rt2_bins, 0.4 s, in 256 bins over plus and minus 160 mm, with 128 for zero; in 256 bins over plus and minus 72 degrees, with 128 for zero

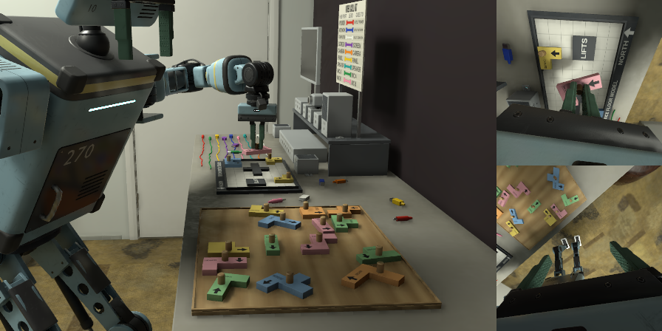R 411 -233 414, 0 0 -100, 0 -100 0, 110. L 334 477 116, -1 1 -100, -96 -26 0, 12. Base. Camera 885 -989 444, -36 90 -24, 93 37 0

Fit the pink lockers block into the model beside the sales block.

0 128 128 128 128 128 128 0 71 178 118 129 128 102 255 128 128 128
